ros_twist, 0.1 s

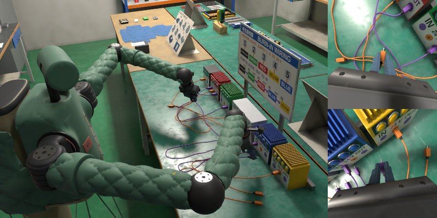R 856 24 78, 42 -7 -91, -16 -99 0, 13. L 635 555 77, 25 34 -91, 81 -59 0, 13. Camera 518 -1076 1024, -3 85 -52, 100 -1 -7

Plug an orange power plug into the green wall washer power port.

right_twist: {linear: {x: 0.032, y: -0.041, z: 0.000}, angular: {x: -0.01, y: 0.00, z: 0.38}}
right_gripper: {position: 0.000}
left_twist: {linear: {x: 0.130, y: -0.020, z: 0.003}, angular: {x: 0.00, y: 0.03, z: -0.71}}
left_gripper: {position: 0.000}
